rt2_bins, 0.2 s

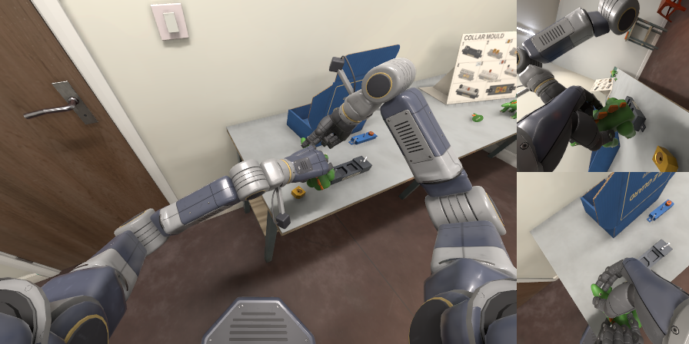R 533 -145 973, -12 67 -73, 71 -46 -54, 16, tips 16 30 124, 24 60 125, 6 61 125, -10 43 56, -22 42 51. L 463 -164 932, 59 -38 -71, -3 87 -50, 23, tips 16 -20 124, 15 -72 125, 6 -46 62, -10 -43 56, -22 -42 51. Base. Head 0 49. Camera 112 -1 1326, 66 0 -75, 0 -100 0

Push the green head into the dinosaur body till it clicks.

0 131 130 130 128 128 128 249 127 113 133 129 135 130 129 137 132 128 128 128 128 128 128 128 128 128 128 128 128 232 128 128 128 128 128 128 128 128 128 128 128 128 128 128 128 128 128 128 128 128
